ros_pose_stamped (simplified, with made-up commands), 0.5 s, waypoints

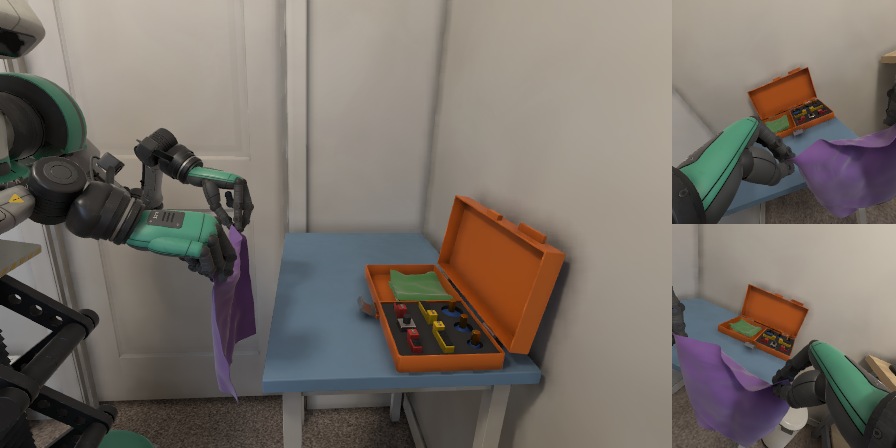R 477 -131 935, 30 33 -90, 95 -4 31, 0, tips 16 37 125, 24 49 125, 8 49 127, -10 43 56, -22 42 51. L 482 57 944, 30 -31 -90, -95 -3 -31, 0, tips 14 -36 125, 23 -47 125, 7 -48 126, -10 -43 56, -22 -42 51. Base. Camera 581 -645 1175, 12 94 -31, 99 -12 3
right_pose: {position: {x: 0.4771, y: -0.1309, z: 0.9346}, orientation: {x: -0.683, y: -0.694, z: -0.228, w: 0.008}}
right_gripper: {position: 0.0000}
right_thumb: {thumb_x: 0.0155, thumb_y: 0.0373, thumb_z: 0.1254}
right_index: {index_x: 0.0243, index_y: 0.0489, index_z: 0.1253}
right_middle: {middle_x: 0.0079, middle_y: 0.0488, middle_z: 0.1267}
right_ring: {ring_x: -0.0100, ring_y: 0.0428, ring_z: 0.0559}
right_little: {little_x: -0.0218, little_y: 0.0418, little_z: 0.0505}
left_pose: {position: {x: 0.4819, y: 0.0573, z: 0.9439}, orientation: {x: 0.681, y: -0.698, z: 0.223, w: 0.001}}
left_gripper: {position: 0.0000}
left_thumb: {thumb_x: 0.0141, thumb_y: -0.0360, thumb_z: 0.1253}
left_index: {index_x: 0.0234, index_y: -0.0471, index_z: 0.1247}
left_middle: {middle_x: 0.0068, middle_y: -0.0477, middle_z: 0.1261}
left_ring: {ring_x: -0.0104, ring_y: -0.0431, ring_z: 0.0556}
left_little: {little_x: -0.0220, little_y: -0.0419, little_z: 0.0508}
base: {forward: 0.0000, left: 0.0000, turn_left: 0.000}

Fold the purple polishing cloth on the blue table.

right_gripper: {position: 0.0002}
right_thumb: {thumb_x: 0.0160, thumb_y: 0.0515, thumb_z: 0.1208}
right_index: {index_x: 0.0222, index_y: 0.0429, index_z: 0.1233}
right_middle: {middle_x: 0.0060, middle_y: 0.0415, middle_z: 0.1229}
right_ring: {ring_x: -0.0102, ring_y: 0.0430, ring_z: 0.0559}
right_little: {little_x: -0.0214, little_y: 0.0418, little_z: 0.0504}
left_thumb: {thumb_x: 0.0164, thumb_y: -0.0507, thumb_z: 0.1207}
left_index: {index_x: 0.0225, index_y: -0.0428, index_z: 0.1231}
left_middle: {middle_x: 0.0057, middle_y: -0.0412, middle_z: 0.1228}
left_ring: {ring_x: -0.0106, ring_y: -0.0434, ring_z: 0.0554}
left_little: {little_x: -0.0216, little_y: -0.0418, little_z: 0.0508}
base: {forward: 0.0000, left: -0.0001, turn_left: 0.000}
